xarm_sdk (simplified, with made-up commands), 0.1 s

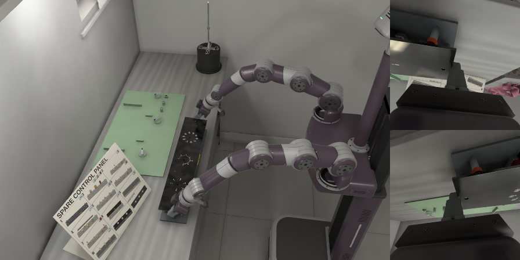R 694 -276 906, 52 -6 -85, 5 100 -4, 0. L 703 334 905, 53 3 -85, 1 100 3, 0. Base. Camera 407 1255 2309, 14 -71 -69, -99 -16 -3
right.set_servo_cartesian([693.7, -276.3, 906.1, -177.3, 31.3, 178.3])
right.set_gripper_position(0)
left.set_servo_cartesian([702.8, 334.0, 905.1, 177.6, 31.8, 178.3])
left.set_gripper_position(0)
base.move(0.0, 0.0, 0.0)

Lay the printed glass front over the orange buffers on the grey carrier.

right.set_servo_cartesian([693.5, -267.8, 904.3, -178.4, 31.4, 178.2])
left.set_servo_cartesian([702.1, 324.9, 902.6, 178.8, 31.7, 178.1])
base.move(0.0, -0.1, 0.0)
